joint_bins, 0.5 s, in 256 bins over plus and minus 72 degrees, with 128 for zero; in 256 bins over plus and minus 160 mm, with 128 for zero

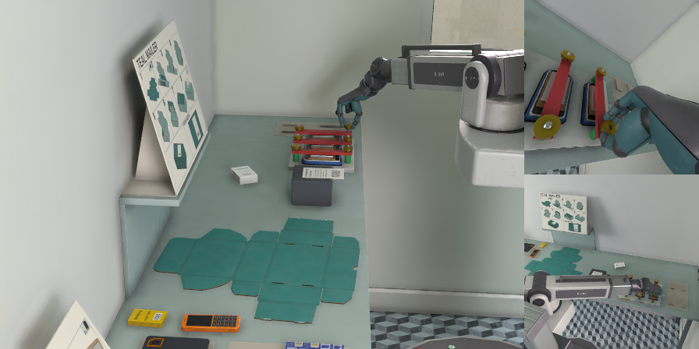R joints 56 78 88 24 -45 -44, 471 -501 79, 1 -5 -100, 91 -42 3, 20, tips 15 29 122, 24 62 123, 5 66 123, -7 29 64, -17 31 56. Torso joints 697. Base. Camera 250 2149 941, 17 -91 -37, -98 -19 0

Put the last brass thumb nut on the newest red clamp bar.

128 127 128 128 129 128 66 128 112 133 129 133 129 128 140 132 128 128 129 128 128 128 128 128 128 128
